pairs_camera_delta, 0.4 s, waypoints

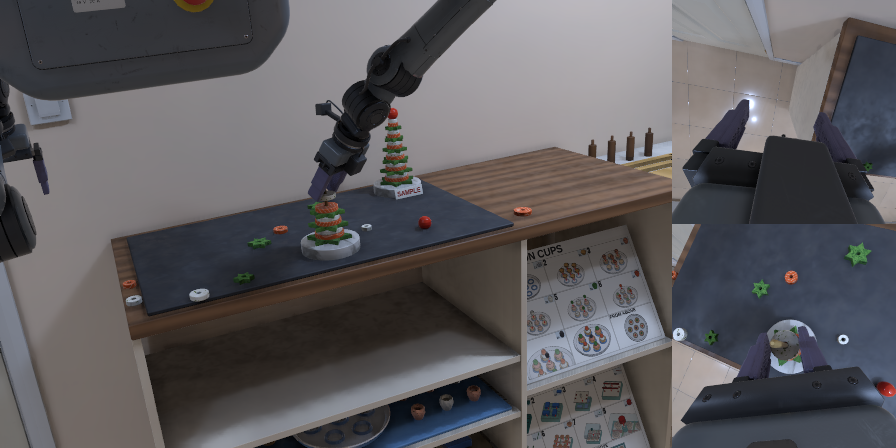R -24 -69 1316, -38 69 62, 62 -32 72, 40. L -599 -62 1240, -1 81 58, 93 -21 31, 94. Base. Camera 513, -10 -94 -34

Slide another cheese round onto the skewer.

R: position x=+1 y=+15 z=+5 rotation rx=+0.3 ry=+0.1 rz=-0.4 grip=+14 | L: position x=+0 y=+0 z=+0 | base forward=+0 left=+0 turn_left=+0.0
